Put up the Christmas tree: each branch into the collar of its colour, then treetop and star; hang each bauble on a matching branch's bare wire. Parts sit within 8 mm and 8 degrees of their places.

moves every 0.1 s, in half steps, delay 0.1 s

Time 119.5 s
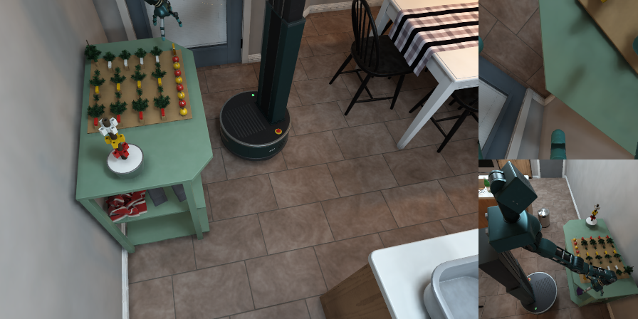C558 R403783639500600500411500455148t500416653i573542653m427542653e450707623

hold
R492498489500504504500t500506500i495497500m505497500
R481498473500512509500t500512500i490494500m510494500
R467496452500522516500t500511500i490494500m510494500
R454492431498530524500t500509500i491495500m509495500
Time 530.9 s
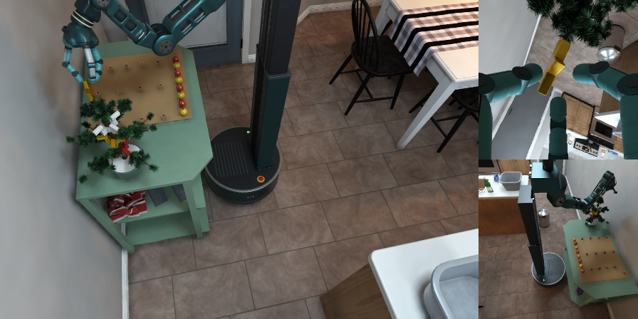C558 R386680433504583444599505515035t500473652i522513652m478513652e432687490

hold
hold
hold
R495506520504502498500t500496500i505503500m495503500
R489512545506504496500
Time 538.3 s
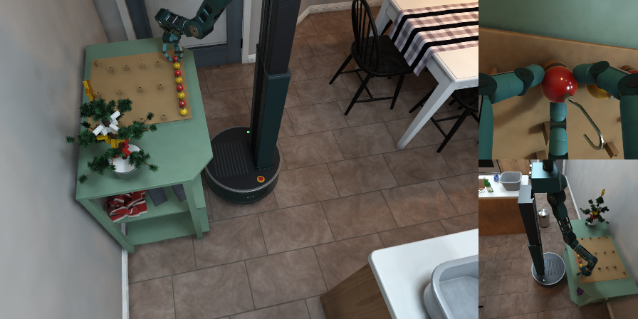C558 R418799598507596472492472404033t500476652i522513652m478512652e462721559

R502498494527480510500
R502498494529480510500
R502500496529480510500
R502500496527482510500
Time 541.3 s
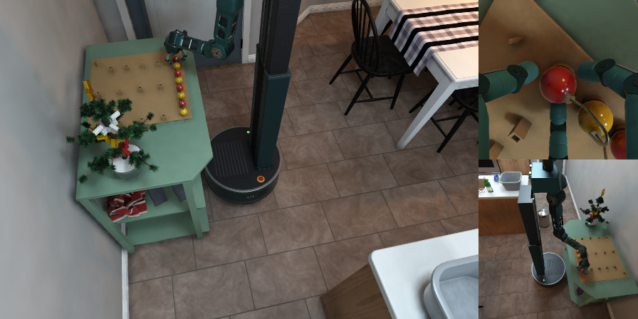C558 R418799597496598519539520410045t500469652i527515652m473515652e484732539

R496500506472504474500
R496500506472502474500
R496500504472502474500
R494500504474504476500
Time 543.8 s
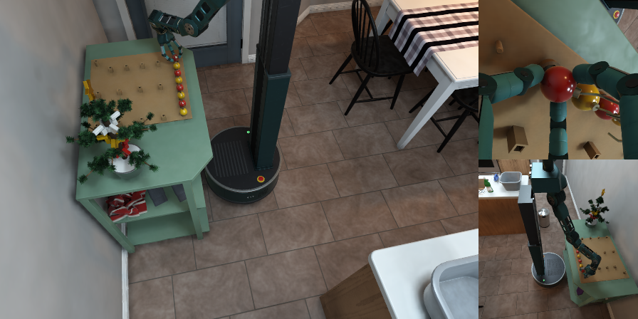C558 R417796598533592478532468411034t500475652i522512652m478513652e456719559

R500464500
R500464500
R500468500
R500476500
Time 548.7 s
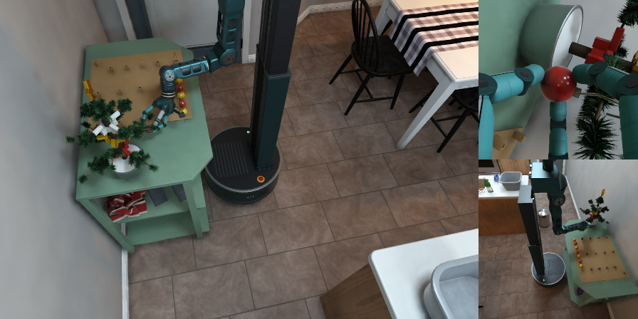C558 R408778460450541424453413484033t500475652i521512652m478513652e488733529

R494520504
R500520502
R500512500
hold
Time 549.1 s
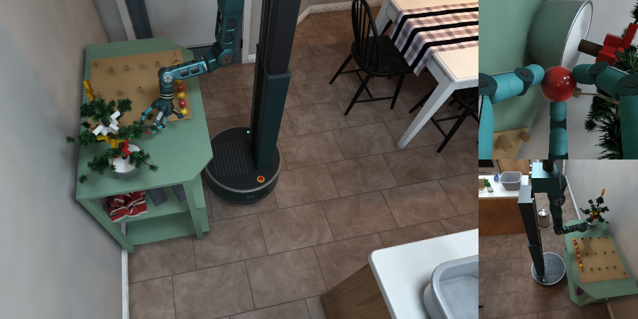C558 R406782461450542424452414484033t500475652i521512652m478513652e487732528

Ri490493495m509494496
hold
hold
Rt500506498i493495497m507496497
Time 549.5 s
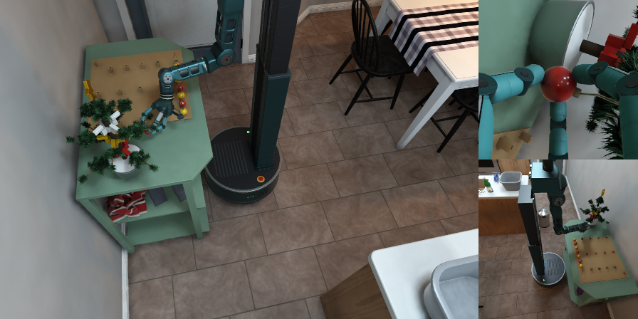C558 R406782461450542424452413484033t500475652i521512652m478513652e487732528

Rt500502499i498498499m502498499
Rt500499500i501500500m499500500
Rt500499500i501501500m499501500
Rt500498500i501501500m499501500
Rt500498500i502501500m498501500
Rt500497500i503502500m497502500
Rt500497500m498501500
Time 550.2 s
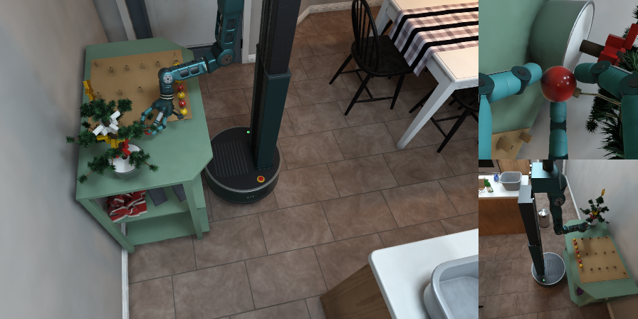C558 R406782461450542424452414484039t500472652i524514652m476514652e487732528

hold
Ri501501500m499500500
R502500502t500499500
R507496510
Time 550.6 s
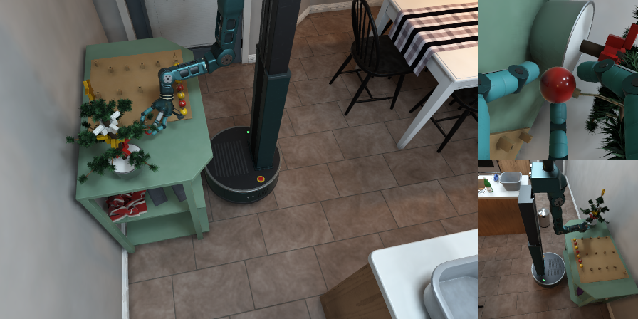C558 R406782461450542424452414484044t500470652i526515652m474515652e487732528

R513490517
R518484527
R520482531
R520484529
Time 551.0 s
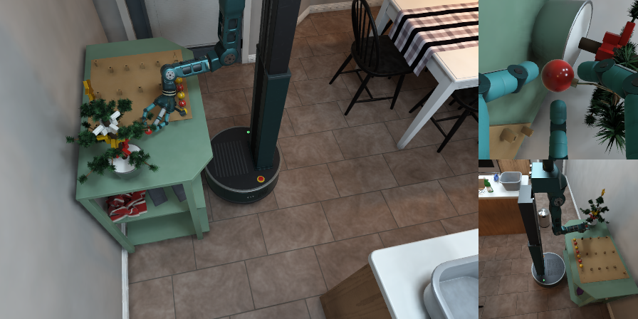C558 R409780466450542424452414484045t500469652i526515652m474515652e490733530

R515488523
R509494511
hold
R498500500
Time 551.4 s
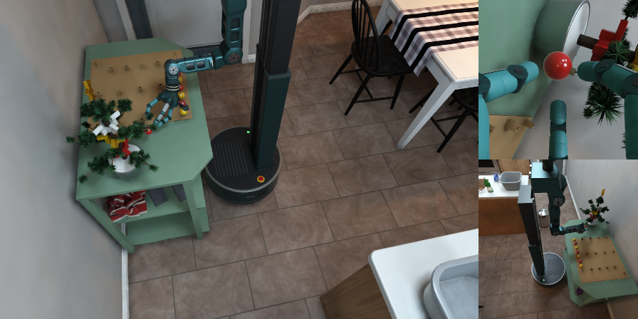C558 R412778470450542424452414484045t500469652i526515652m474515652e495733532

hold
R500500500
hold
R501500510504496504500
R498504530513486509500
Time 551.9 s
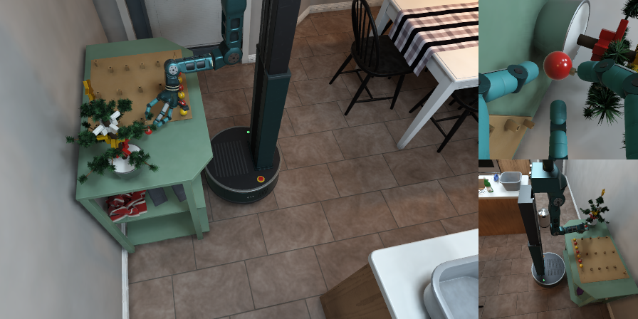C558 R412778470450542424452414484045t500469652i526515652m474515652e495733532

R495504556521474513500
R491504583529468514500
R488502599533464514500
R488500605531464512500
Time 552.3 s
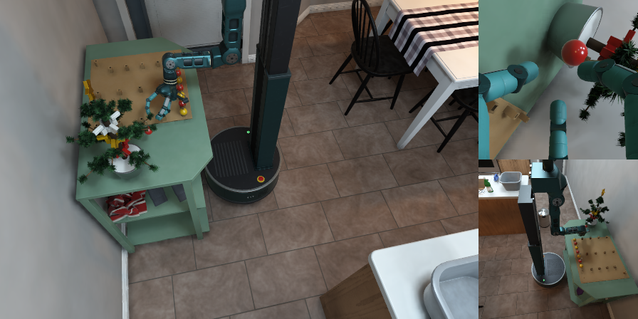C558 R412779481459549423465414464045t500469652i526515652m474515652e494733532

R489498609531468510500
R493496609528470506500
R493492609526472504500
R494490607524474505500
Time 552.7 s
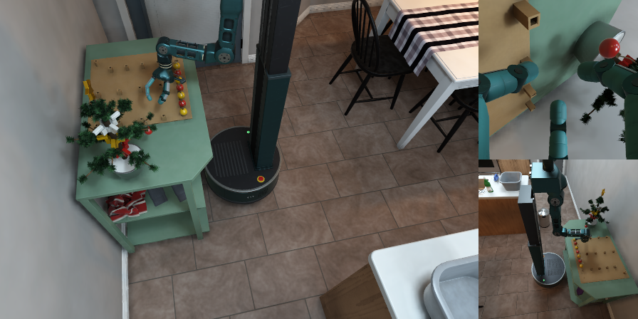C558 R410779505474563427483422439045t500469652i526515652m474515652e488733533

R496490606524474505500
R497490608524476503500
R499488608524478501500
R502486606522480501500
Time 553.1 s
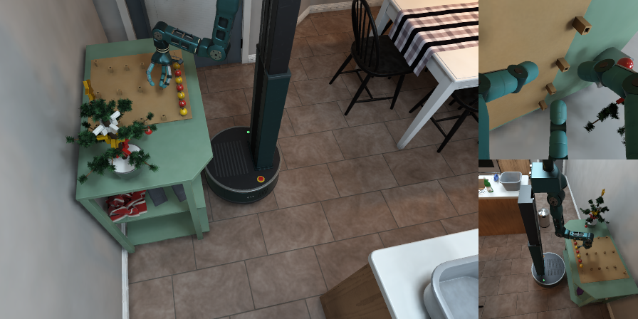C558 R409777529485575435499434425045t500469652i526515652m474515652e481732536

R504486606522480501500
R506486606522480501500
R508486606520480499500
R512488605520482497500
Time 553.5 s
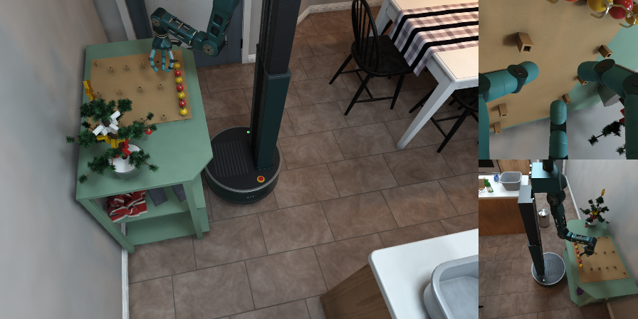C558 R411774553494584446511447416045t500469652i526515652m474515652e475730542

R516494605520486497500
R522504603518492495500
R528516596514502493500
R533532584508514494500
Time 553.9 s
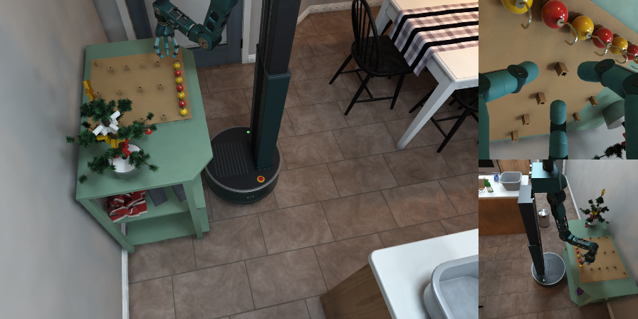C558 R415773576502591458519458411045t500469652i526515652m474515652e471728549

R530540562504520496500
R521538541502520500500
R511526521502514502500
hold
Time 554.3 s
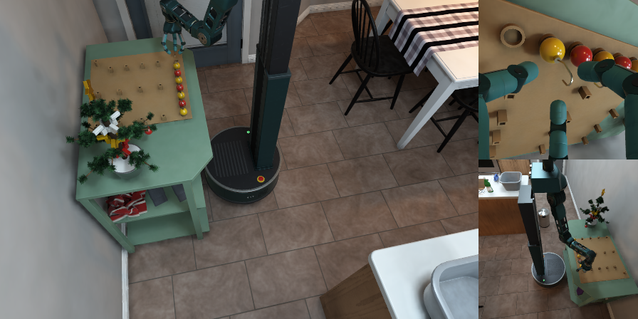C558 R421781591500592460507461408045t500469652i526515652m474515652e471727554

hold
hold
hold
R500520492500502500500
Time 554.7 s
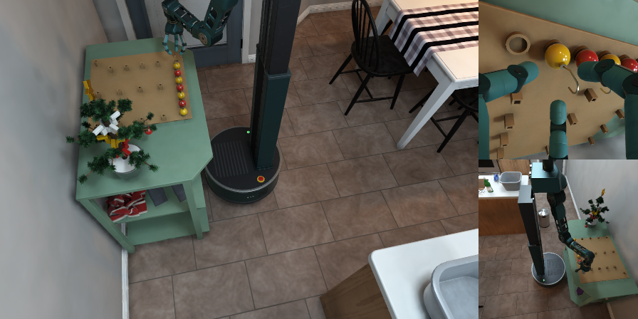C558 R421782591498592461504461408045t500469652i526515652m474515652e472727553

R499538484
R499548478
R497550478
R499546480
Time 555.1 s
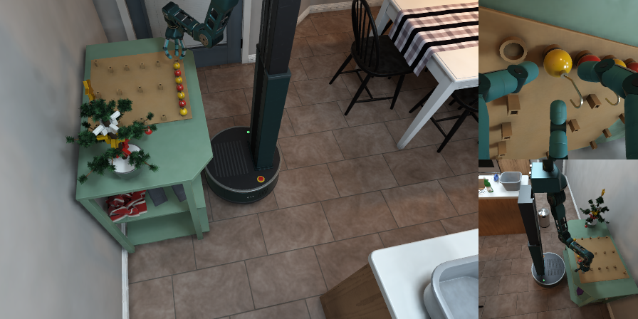C558 R421789589498592461504461408045t500469652i526515652m474515652e473728552

R499538484
R499528490
R500518494
R500508496
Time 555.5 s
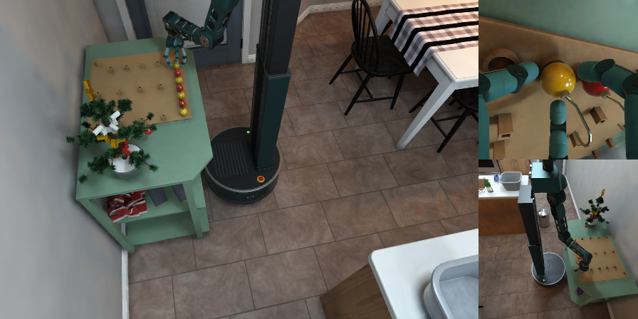C558 R421798585498592461504461408045t500469652i526515652m474515652e473728550

hold
hold
Rt500503500i498499500m502499500
Rt500505500i496498500m504498500
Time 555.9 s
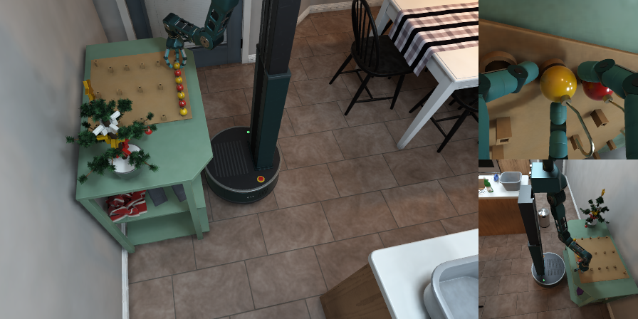C558 R421799585498592461504461408045t500469652i526515652m474515652e473728550

Rt500505500
Rt500505500i496498500m504498500
Rt500505500i496498500m504498500
Rt500501500i499500500m501500500
Rt500503498i495497498m504498498
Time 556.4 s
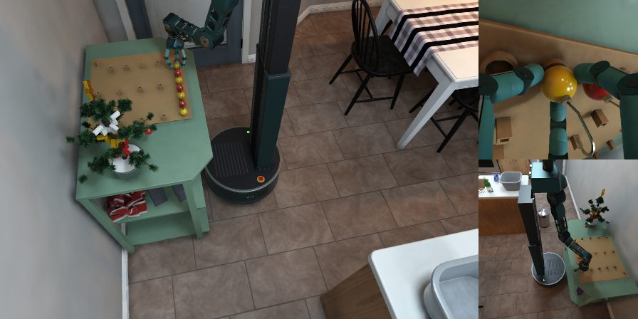C558 R421799585498592461504461408035t500475653i523513653m477513653e473728550

Rt500507497i491495496m508495496
Rt500509496i489493495m511494495
R500498498508500500500
R500498496516502497500
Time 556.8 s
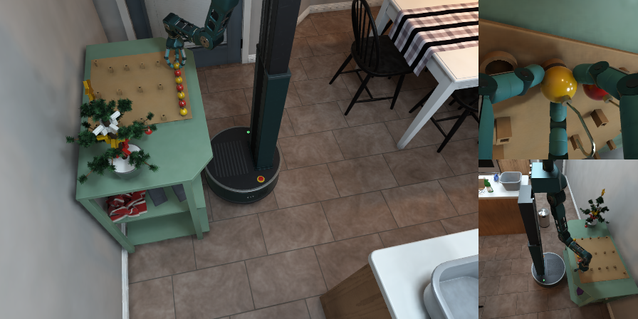C558 R421799585498592462503462408033t500476652i522513652m478513652e473728550

R500498494526502496500
R500496494534502496500
R500496494536502496500
R500498494536504496500
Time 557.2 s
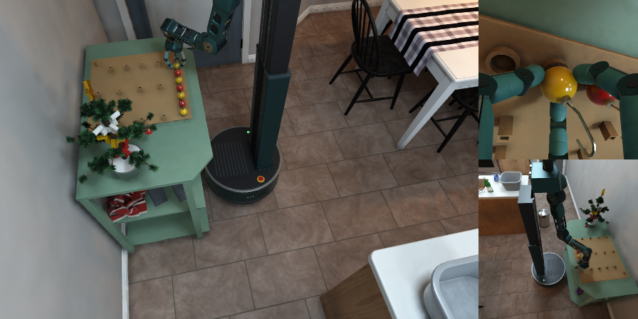C558 R420798584500598482501482402033t500476652i522513652m478513652e476730544

R500500494538504494500
R500500494538502494500
R498502492538502496500
R500502492536502496500
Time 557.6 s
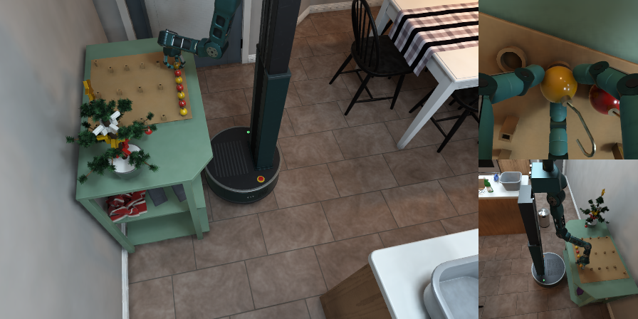C558 R420798584504599510499510401033t500476652i522513652m478513652e479731539

R500504494534504494500
R500504496532504494500
R500502496526502496500
R500502498516500499500t500506498i492495497m508496497
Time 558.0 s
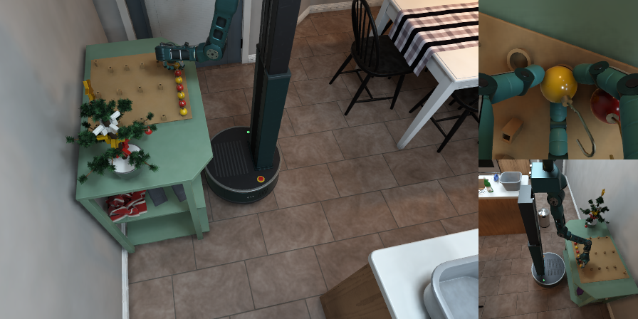C558 R420799583508593535498535406033t500476652i522513652m478513652e478731536

R500502498508500500500t500502499i497498499m503499499
Rt500499500i501500500m499500500
R500500500t500499500i501501500m499501500
Rt500498500i502501500m498501500
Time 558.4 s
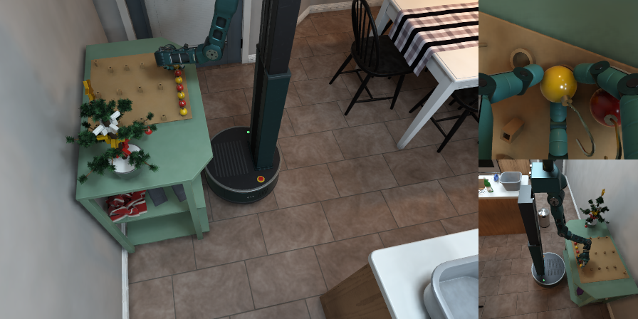C558 R420799583508591540498541409036t500474652i523513652m477513652e477731535

Rt500498500i502501500m498501500
Rt500497500i503501500m497501500
Rt500497500
Ri502501500
Rt500498500
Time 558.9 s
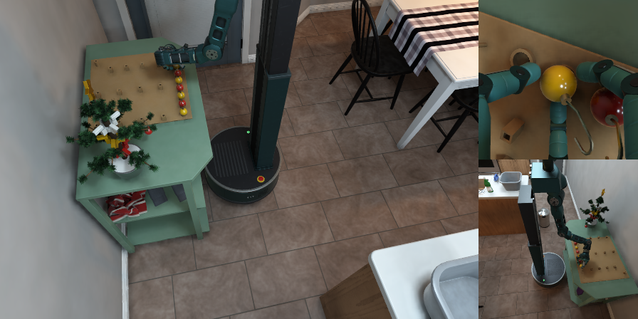C558 R420799583508591540498540408043t500470652i526515652m474515652e477731535

hold
R500500500494504500500m499500500
R500500502486508501500
R500498504480512503500
R500498506474516504500
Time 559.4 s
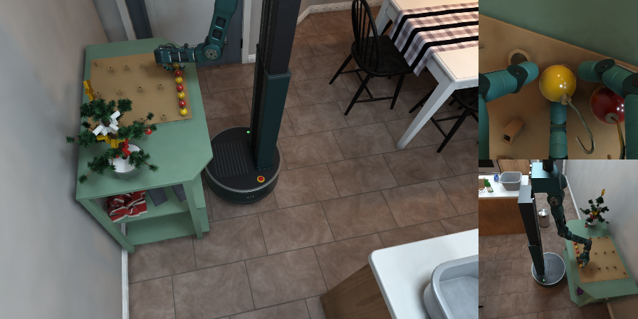C558 R420799583509593535495536407045t500469652i527515653m473515652e476731536

R498498506470518504500
R498498506468518504500
R500500506468520504500
R500500506470520504500
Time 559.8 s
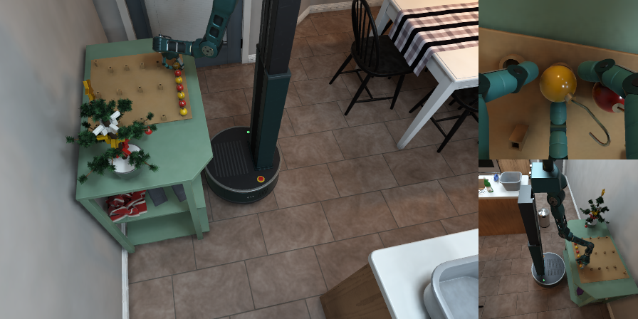C558 R420799584509599513482515403045t500469652i527515653m473515652e473730539

R500500506470518504500
R500498506470518504500
R502500506470520504500
R502500506470520504500
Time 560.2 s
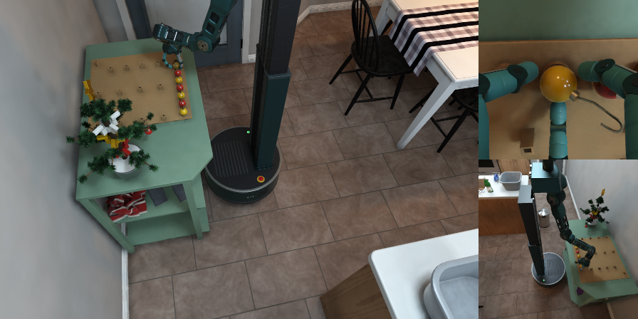C558 R420799584506599489468491406045t500469652i527515653m473515652e469728545

R500500506470518506500
R500500504472514504500
R502500502480512503500
R502500502488508503500
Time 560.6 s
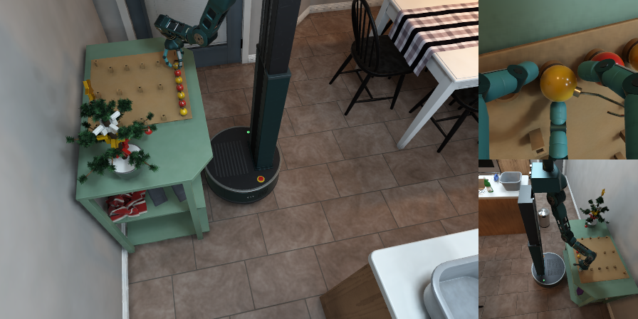C558 R420799585500594466456470415045t500469652i527515653m473515652e466725552

R500500500494504500500
R500500500
hold
Rt500502500i497499500m502499500
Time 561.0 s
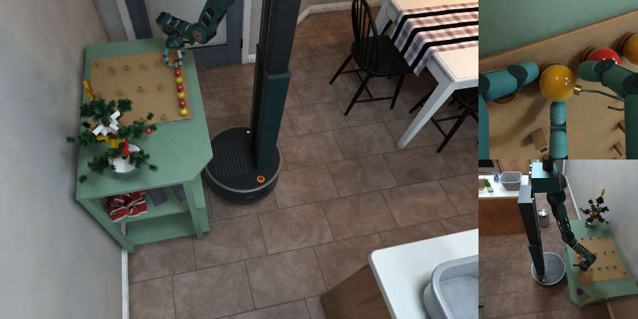C558 R421799585498592461453465419045t500469652i527515653m473515652e465724555

Rt500504500i496497500m504498500
Rt500504500
Rt500504500i496497500m504498500
Rt500504500i496497500m504498500
Rt500504500i499500500m504498500
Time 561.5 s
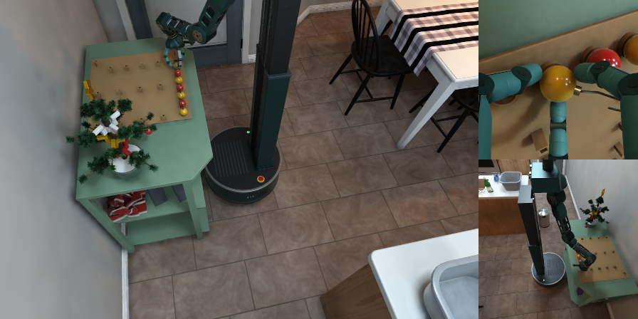C558 R421799585498592461453465419037t500473652i523513653m477513652e465724554

Rt500502499i497498498m502499499
Rt500505498i492495496m506496497
R500498500t500506497i491495496m507496496
R500488500m507496497
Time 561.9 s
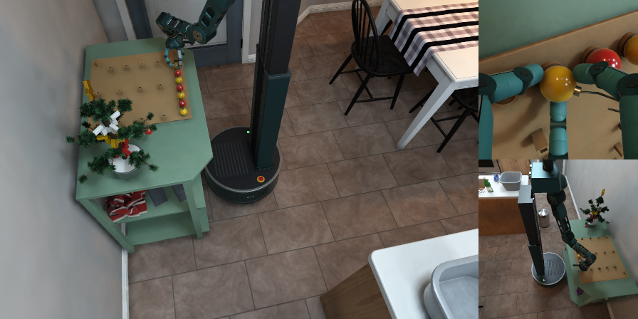C558 R421799585498592461453465419034t500474652i522513652m478513652e465724555

R500476500
R500464500t500505498
R500456500
R500458500
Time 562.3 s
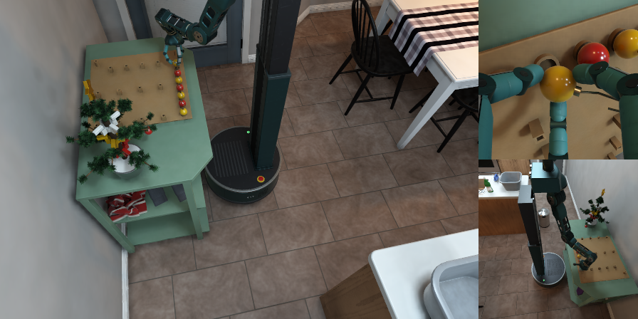C558 R420793585498592461453465419034t500475652i522512652m478513652e466725554

R500464500
R500478500
hold
hold
